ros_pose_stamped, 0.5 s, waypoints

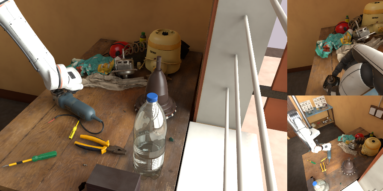R 495 71 849, -48 46 -74, 71 71 -2, 15, tips 22 41 176, 22 92 178, 10 64 90, -14 61 79, -31 59 72. Base. Camera 711 -999 1511, 14 81 -56, 99 -15 3
pose: {position: {x: 0.4952, y: 0.0707, z: 0.8485}, orientation: {x: -0.359, y: -0.862, z: -0.128, w: 0.335}}
gripper: {position: 0.0154}
thumb: {thumb_x: 0.0221, thumb_y: 0.0410, thumb_z: 0.1764}
index: {index_x: 0.0217, index_y: 0.0919, index_z: 0.1779}
middle: {middle_x: 0.0097, middle_y: 0.0636, middle_z: 0.0895}
ring: {ring_x: -0.0141, ring_y: 0.0612, ring_z: 0.0795}
little: {little_x: -0.0312, little_y: 0.0591, little_z: 0.0723}
base: {forward: 0.0000, left: 0.0000, turn_left: 0.000}

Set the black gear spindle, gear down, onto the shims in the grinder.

pose: {position: {x: 0.4956, y: 0.0711, z: 0.8444}, orientation: {x: -0.360, y: -0.861, z: -0.129, w: 0.335}}
gripper: {position: 0.0002}
thumb: {thumb_x: 0.0241, thumb_y: 0.0602, thumb_z: 0.1714}
index: {index_x: 0.0245, index_y: 0.0733, index_z: 0.1723}
middle: {middle_x: 0.0095, middle_y: 0.0637, middle_z: 0.0900}
ring: {ring_x: -0.0142, ring_y: 0.0616, ring_z: 0.0790}
little: {little_x: -0.0307, little_y: 0.0591, little_z: 0.0724}
base: {forward: 0.0002, left: 0.0001, turn_left: 0.000}
